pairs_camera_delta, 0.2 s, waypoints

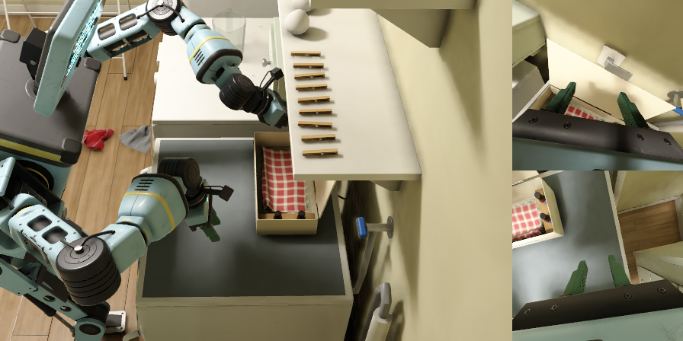R -99 140 1483, 33 64 69, 2 73 -69, 39. L 120 -136 1656, 80 29 52, 26 61 -75, 77. Base. Camera 1359, 2 -69 -73

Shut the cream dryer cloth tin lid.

R: position x=+0 y=+0 z=+0 rotation rx=-0.2 ry=-0.2 rz=+0.1 | L: position x=+11 y=+1 z=-22 rotation rx=+5.3 ry=+9.7 rz=+2.7 grip=+3 | base forward=-1 left=+0 turn_left=+0.0
